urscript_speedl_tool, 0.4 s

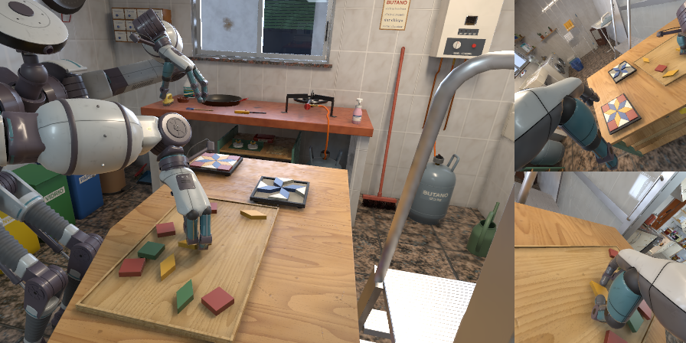R -121 430 605, 1 100 -4, 44 -5 -90, 11, tips 24 35 133, 27 79 136, 9 54 83. L -257 201 1145, 0 100 0, -97 0 22, 119, tips 22 14 152, 30 -130 154, 6 -130 154. Camera 445, 1 38 92, 100 -4 0

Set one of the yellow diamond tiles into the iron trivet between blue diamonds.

speedl(in_tool([0.060, -0.029, -0.099, 0.00, 0.00, -0.09]), a=5) # right
rq_move(255) # right
set_thumb([0.000, 0.000, 0.000]) # right
set_index([0.000, 0.000, 0.000]) # right
set_middle([0.000, 0.002, -0.008]) # right
speedl(in_tool([0.000, 0.000, 0.000, 0.00, 0.00, 0.00]), a=5) # left
rq_move(0) # left
set_thumb([0.000, 0.000, 0.000]) # left
set_index([0.000, 0.000, 0.000]) # left
set_middle([0.000, 0.000, 0.000]) # left
